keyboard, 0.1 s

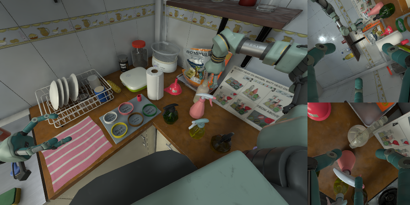R 324 425 546, 16 97 20, 87 -4 -49, 74, tips 0 -45 147, 39 22 147, -39 22 147. L -332 375 189, 88 0 47, 0 100 0, 99, tips 0 57 147, 49 -28 146, -50 -29 147. Base. Head -22 49. Camera 675, 0 75 66, 100 0 0

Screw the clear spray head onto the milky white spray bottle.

R> d2 r1 w7 q5 l3 L> x1
